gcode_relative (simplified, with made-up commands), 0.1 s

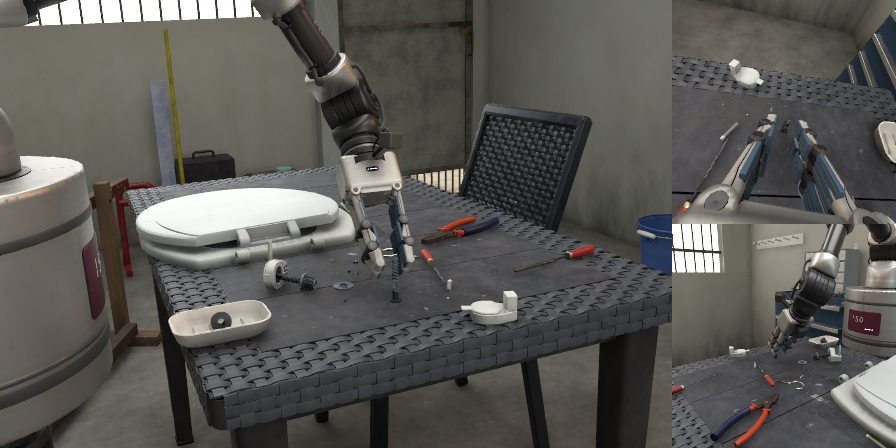R 549 -57 55, -8 -66 -75, -99 12 0, 28. Camera 175 -869 356, 33 90 -27, 93 -36 -5

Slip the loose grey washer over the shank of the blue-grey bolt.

G91 G1 X0.8 Y4.8 Z8.7
